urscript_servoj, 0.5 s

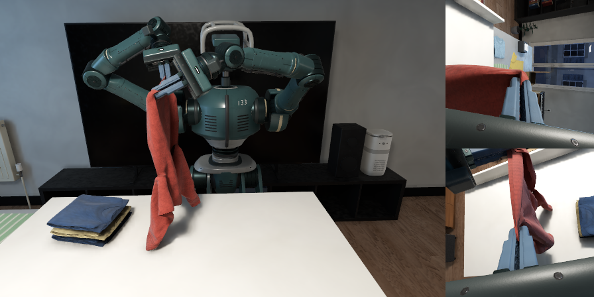R joints 149 56 -89 117 -68 92 -113, 357 -188 1286, 63 17 -76, 5 -98 -18, 3. L joints 125 8 -98 72 -48 31 -120, 519 -185 1283, 34 -85 -39, -20 -48 86, 4. Torso joints 362. Base. Camera 1196 -48 1373, -94 3 -33, 3 100 -1
servoj([2.6024, 0.9779, -1.5500, 2.0379, -1.1831, 1.6022, -1.9675]) # right
rq_move(249) # right
servoj([2.1820, 0.1378, -1.7128, 1.2596, -0.8449, 0.5492, -2.0867]) # left
rq_move(246) # left
set_torso([0.362])
set_base([0.000, 0.000, 0.0000])

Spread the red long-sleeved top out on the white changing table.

servoj([2.5286, 0.9579, -1.5704, 2.1999, -1.2506, 1.5152, -1.8198]) # right
rq_move(254) # right
servoj([2.1154, 0.2193, -1.7420, 1.3793, -0.8713, 0.5432, -2.1015]) # left
rq_move(255) # left
set_base([0.000, 0.000, -0.0001])
